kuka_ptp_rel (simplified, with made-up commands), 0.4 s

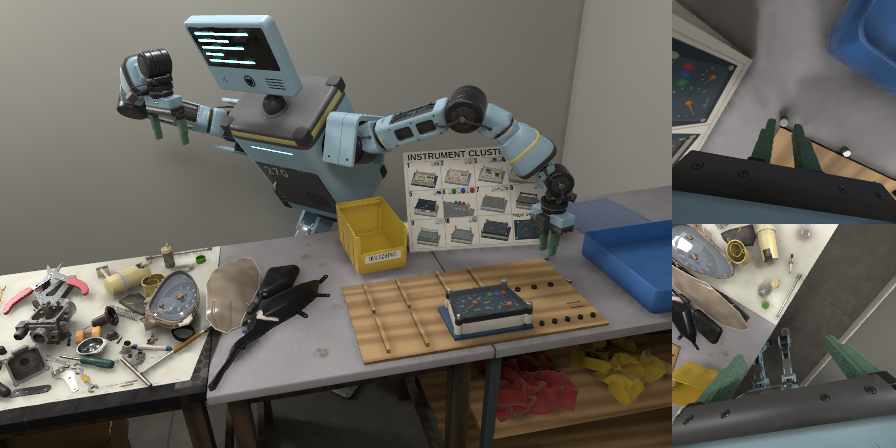R joints 149 40 -71 108 -57 115 -100, 393 -179 376, 0 0 -100, 0 -100 0, 110. L joints 49 119 -123 73 17 47 33, -79 775 36, 1 0 -100, 50 87 0, 24. Torso joints 327. Base. Camera 1243 1065 792, -70 -55 -46, -59 81 -7

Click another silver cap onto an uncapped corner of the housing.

L: PTP_REL {A1 0.35, A2 -0.47, A3 -0.35, A4 -0.32, A5 0.17, A6 -0.16, A7 -0.07}
